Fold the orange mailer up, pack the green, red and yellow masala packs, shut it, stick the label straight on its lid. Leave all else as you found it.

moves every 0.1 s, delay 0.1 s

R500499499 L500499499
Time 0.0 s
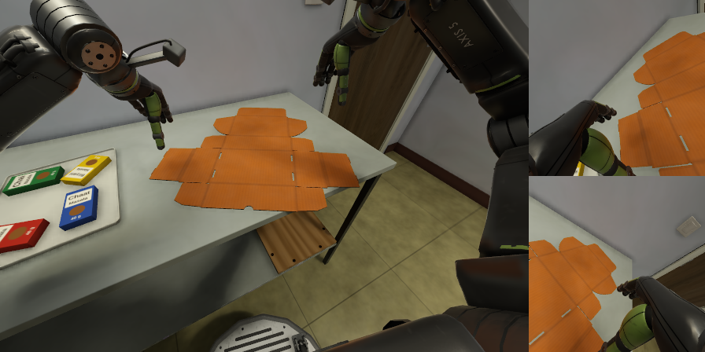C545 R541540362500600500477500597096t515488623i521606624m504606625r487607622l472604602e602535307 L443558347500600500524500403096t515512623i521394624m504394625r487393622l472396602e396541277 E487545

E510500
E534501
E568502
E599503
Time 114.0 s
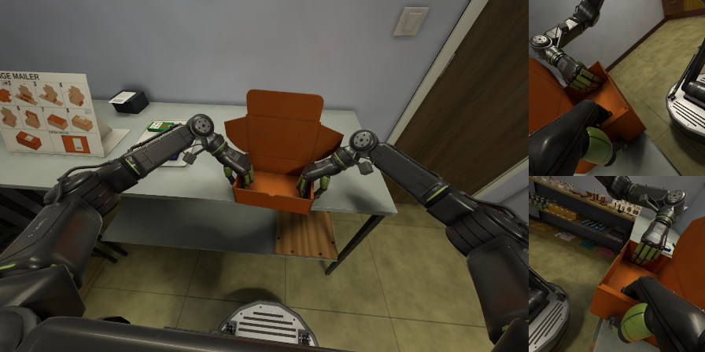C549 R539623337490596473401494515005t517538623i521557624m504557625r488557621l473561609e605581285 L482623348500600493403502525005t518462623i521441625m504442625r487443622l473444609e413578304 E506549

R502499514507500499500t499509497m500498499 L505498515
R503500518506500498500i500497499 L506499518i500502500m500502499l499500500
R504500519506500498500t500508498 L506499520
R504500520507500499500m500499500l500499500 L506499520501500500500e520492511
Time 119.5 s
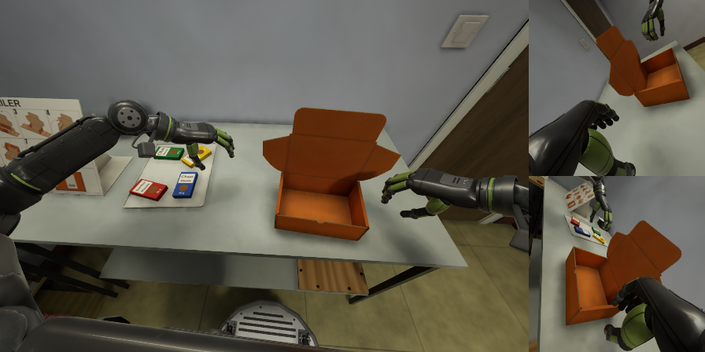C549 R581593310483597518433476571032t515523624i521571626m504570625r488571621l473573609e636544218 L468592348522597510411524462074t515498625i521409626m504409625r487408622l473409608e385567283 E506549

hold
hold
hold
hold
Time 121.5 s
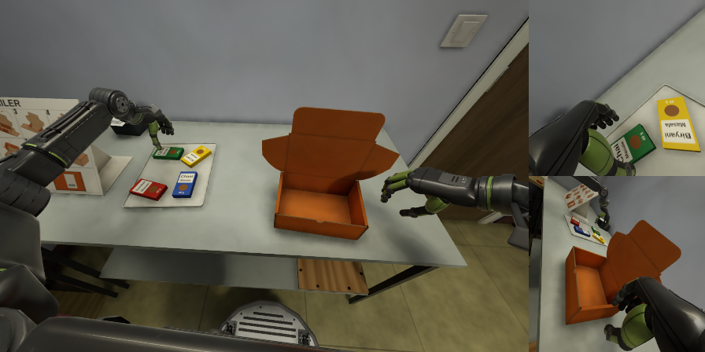C549 R581593311484597517433476571032t515523624i521571626m504570625r488571621l473573609e637545218 L409609391500600500490500400074t515498625i521409626m504409625r487408622l473409608e392565292 E506549

L499502500
hold
hold
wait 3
L501498499
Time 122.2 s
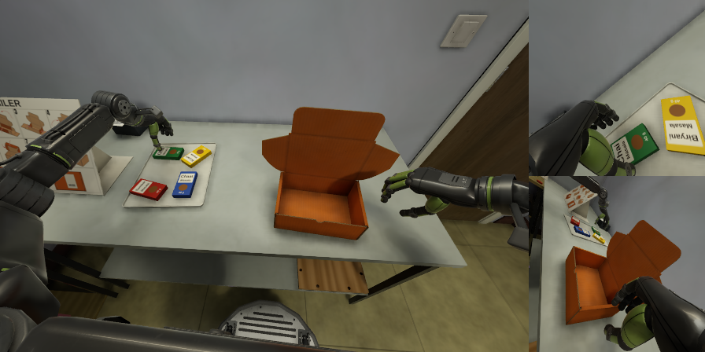C549 R581593311483597517433476571032t515523624i521571626m504570625r488571621l473573609e637545218 L408610392500600500492500400074t515498625i521409626m504409625r487408622l473409608e393566293 E506549

hold
hold
hold
L499506499
L499514499
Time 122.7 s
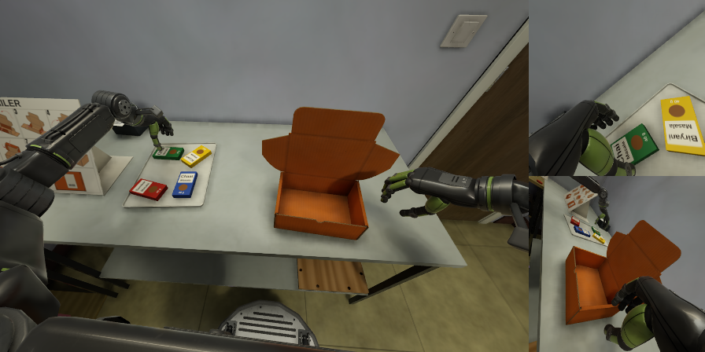C549 R581593311483597517433476571032t515523624i521571626m504570625r488571621l473573609e637545218 L408610392500600500492500400074t515498625i521409626m504409625r487408622l473409608e393567293 E506549

L499523498500499501500
L499528498
L499525498
L499518499t500496500i500504500m500505500r500504500l499506501
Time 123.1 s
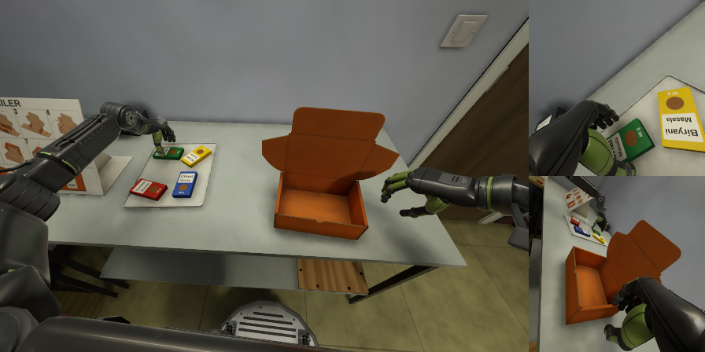C549 R581593311483597517433476571032t515523624i521571626m504570625r488571621l473573609e637545218 L407621391499600500493500400074t515498625i521409626m504409625r487408622l473409608e394571292 E506549

L500510499l499506501
L500504499i500504500m500505500r500504500l499504500
Lt500496500i500504500m500505500r500504500l499499499
Li500504500m500505500r500505500l499497498
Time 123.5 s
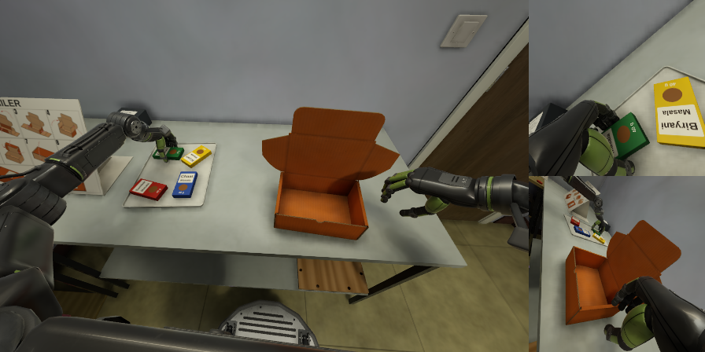C549 R581593311483597517433476571032t515523624i521571626m504570625r488571621l473573609e637545218 L407625391499600500493500400066t515494625i521413626m504414626r487412622l473417611e395572292 E506549

Lt500496500i500504500m500505500l499497498
Lt500496500i500505500m500505500r500505500l499492498
Lt500496500i500505500m500505500r500505500
Lt500501500i500505500m500501500r500505500
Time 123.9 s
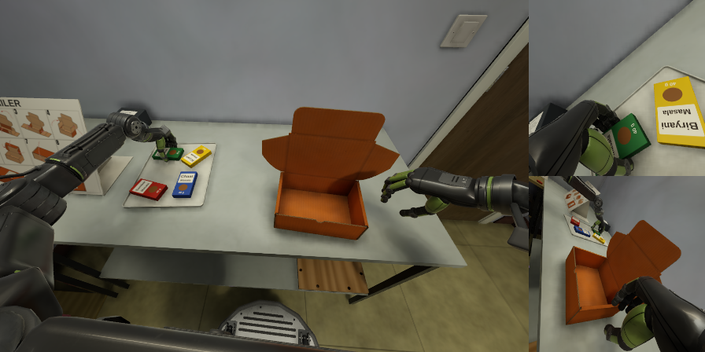C549 R581593311483597517433476571032t515523624i521571626m504570625r488571621l473573609e637545218 L407625391499600500493500400056t515490625i521418626m504419626r487418622l473414610e395572292 E506549

Li500505500r500505500
Lt500497500i500501500m500501500r500505500
Lt500490499i500501499m500503499
Lt500488499i500501499r500501500
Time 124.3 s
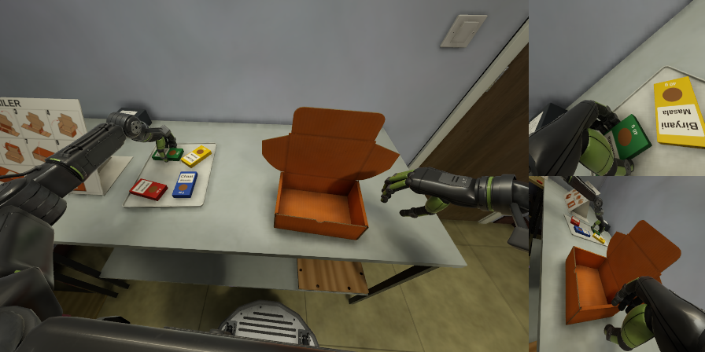C549 R581593311483597517433476571032t515523624i521571626m504570625r488571621l473573609e637545218 L407625391499600500493500400056t516492625i521421626m504421626r487423622l472410609e395572292 E506549

L500498499i500503499m500503499
L500494499i500505500r500502499
L501488499m500504500r500502499
L504477497500502500500
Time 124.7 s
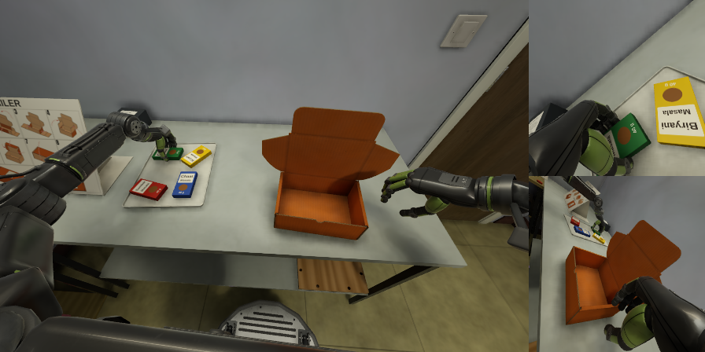C549 R581593311483597517433476571032t515523624i521571626m504570625r488571621l473573609e637545218 L407624391499600500493500400054t516489624i521421625m504421625r487422622l472410609e394571292 E506549

L508467493500505500500e493486498
L515460486500510500500e489483494
L524458479500515500500
L534464472499521500500
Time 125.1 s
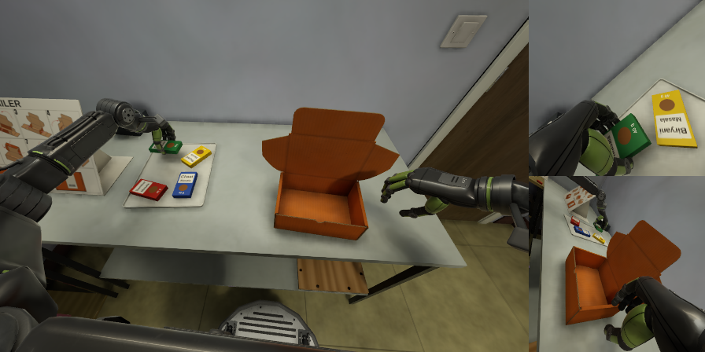C549 R581593311483597517433476571032t515523624i521571626m504570625r488571621l473573609e637545218 L412610387499600500482500402053t516490624i521421625m504422626r487422622l472410609e390565289 E506549

L541470466499526500500
L547476462500529499500
L550481459500531499500
L551485458499532500500
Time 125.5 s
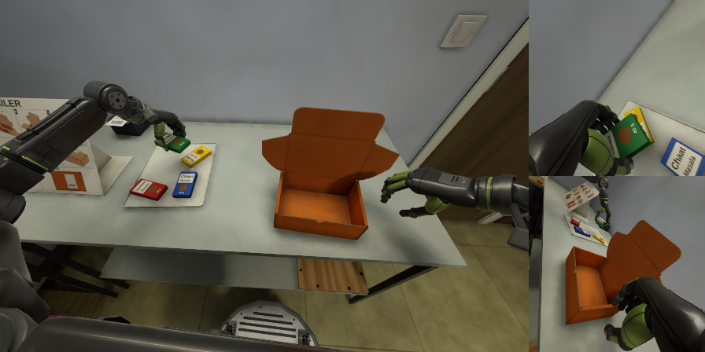C549 R581593311483597517433476571032t515523624i521571626m504570625r488571621l473573609e637545218 L431598373499600501446500416053t516490624i521421625m504422626r487422622l472410609e386563286 E506549

L551489458499533500500t498491500r501501500
L551494458499533499500e505501506
L551499458499532499500e508503509
L551501458499532499500e512506513
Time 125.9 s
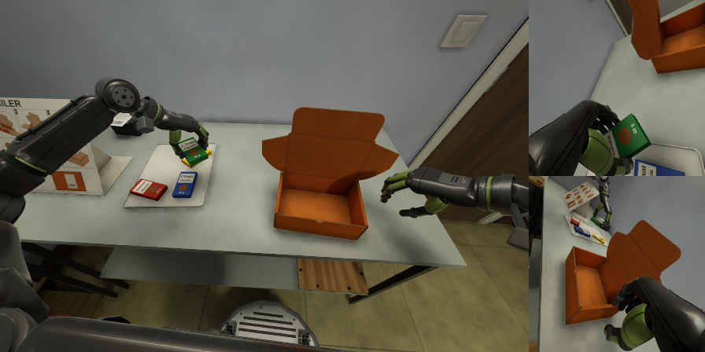C549 R581593311483597517433476571032t515523624i521571626m504570625r488571621l473573609e637545218 L450595357499600501416500446053t515490625i521421625m504422626r488422622l472410609e387564287 E506549

L552502459499532499500e517509517
L554501461500529500500e523508522
L556501465500525500500e528507525
L561502472499517499500e537507529
